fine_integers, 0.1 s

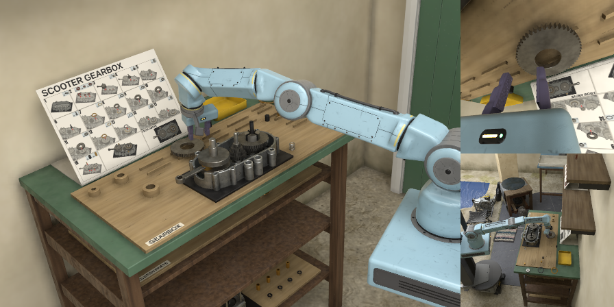R 824 -30 65, 19 -10 -98, 51 86 1, 43. Camera -102 1148 847, 48 -72 -50, -85 -52 -8
82375,-3026,6499,7803,28267,-666,4343

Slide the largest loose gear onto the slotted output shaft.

82416,-2905,6505,8632,28034,-482,4343
